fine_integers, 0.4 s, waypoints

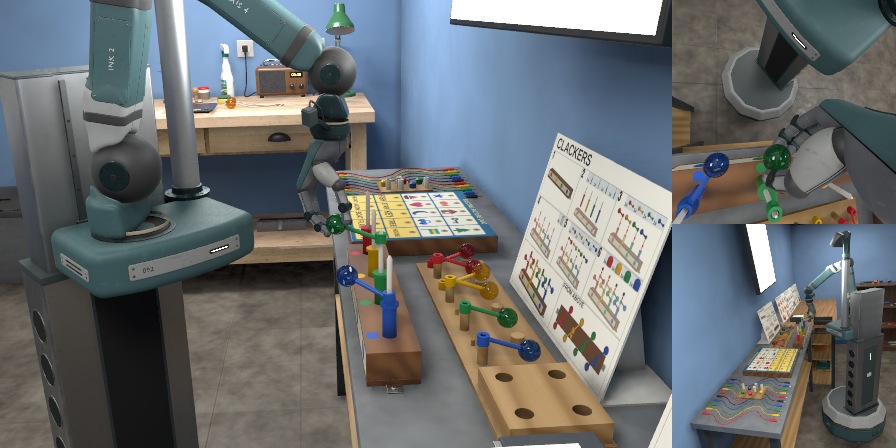R 333 219 197, 56 5 -83, -82 -13 -56, 26, tips 16 26 124, 24 68 125, 6 65 125. Base. Camera 1101 -461 541, -71 63 -32, 67 74 -2
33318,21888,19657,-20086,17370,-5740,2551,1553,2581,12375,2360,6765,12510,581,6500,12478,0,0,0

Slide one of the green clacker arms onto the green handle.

33326,21895,17693,-20098,17369,-5747,1004,1671,4326,11875,2217,5751,12223,573,5712,12178,-3,0,4
